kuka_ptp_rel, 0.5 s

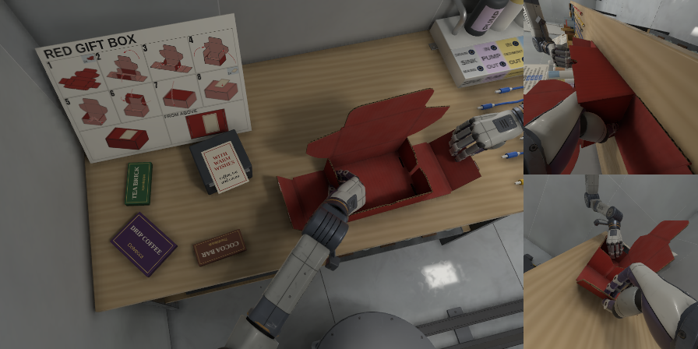R joints 41 47 -48 73 119 -76 -89, 524 -228 54, -2 36 -93, -4 93 36, 5, tips 15 36 124, 21 54 126, 4 57 125, -13 55 122, -27 55 109. L joints 20 35 -46 110 33 -45 -54, 525 85 17, 69 7 -72, -3 100 7, 0, tips 14 -38 124, 17 -51 124, 7 -50 126, -12 -48 121, -28 -48 109. Torso joints 677. Base. Camera 251 338 921, 36 -9 -93, -23 -97 0

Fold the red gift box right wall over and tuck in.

R: PTP_REL {A1 4.47, A2 1.69, A3 -2.81, A4 9.11, A5 -7.03, A6 2.06, A7 11.95}
R: GRIP(0.0)
R: SET_thumb({thumb_x -0.1, thumb_y 6.7, thumb_z -2.3})
R: SET_index({index_x 0.2, index_y -4.4, index_z -1.4})
R: SET_middle({middle_x 0.0, middle_y -2.0, middle_z -0.9})
R: SET_ring({ring_x -0.1, ring_y -6.0, ring_z 0.4})
R: SET_little({little_x 0.1, little_y -4.6, little_z 0.0})
